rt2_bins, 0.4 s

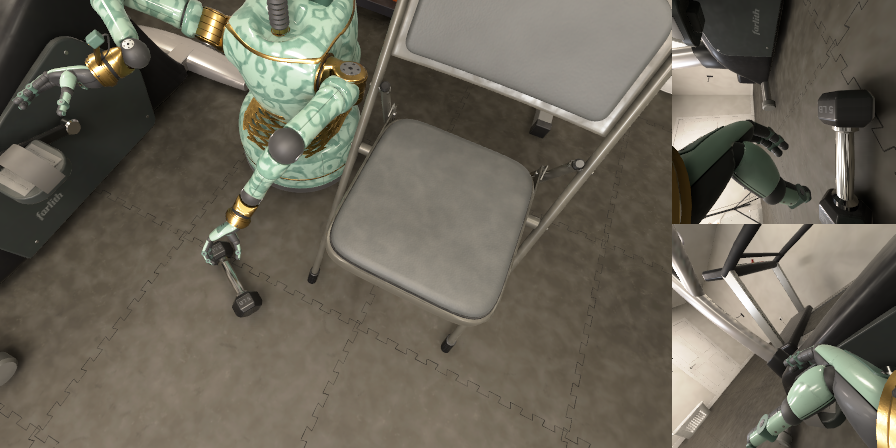R 478 -269 525, 99 16 -5, 15 -98 -11, 81, tips 13 -10 103, 18 89 104, 3 90 105. L 502 48 138, 54 35 -76, -60 79 -6, 52, tips 13 -7 105, 18 -72 105, 4 -72 105. Camera 665 430 1074, -38 -16 -91, -45 89 4

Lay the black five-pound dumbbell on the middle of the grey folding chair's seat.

0 128 128 128 128 128 128 0 128 128 128 128 128 128 128 128 128 138 134 98 119 137 126 88 128 128 128 128 128 128 128 128 128
